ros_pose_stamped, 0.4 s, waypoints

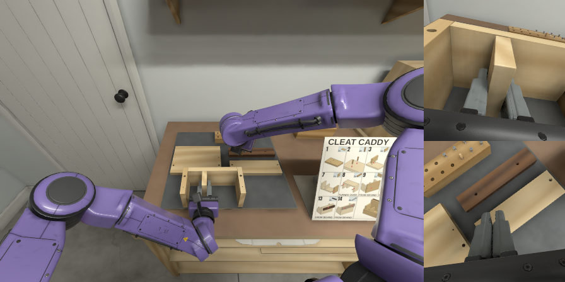R 545 -264 147, 38 -41 -83, -68 -73 5, 6. L 479 -91 55, 94 -26 -21, -26 -96 0, 22. Base. Head -15 43. Camera 130 -22 616, 70 -20 -68, -27 -96 0
right_pose: {position: {x: 0.5447, y: -0.2639, z: 0.1470}, orientation: {x: 0.893, y: -0.343, z: 0.262, w: 0.126}}
right_gripper: {position: 0.0062}
left_pose: {position: {x: 0.4788, y: -0.0907, z: 0.0549}, orientation: {x: 0.771, y: -0.103, z: 0.623, w: 0.084}}
left_gripper: {position: 0.0216}
base: {forward: 0.0000, left: 0.0000, turn_left: 0.000}
head: {pan: -0.270, tilt: 0.750}

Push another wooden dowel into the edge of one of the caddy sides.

right_pose: {position: {x: 0.4557, y: -0.2227, z: 0.1564}, orientation: {x: 0.869, y: -0.360, z: 0.314, w: 0.131}}
right_gripper: {position: 0.0000}
left_pose: {position: {x: 0.4783, y: -0.0906, z: 0.0553}, orientation: {x: 0.771, y: -0.102, z: 0.623, w: 0.085}}
left_gripper: {position: 0.0000}
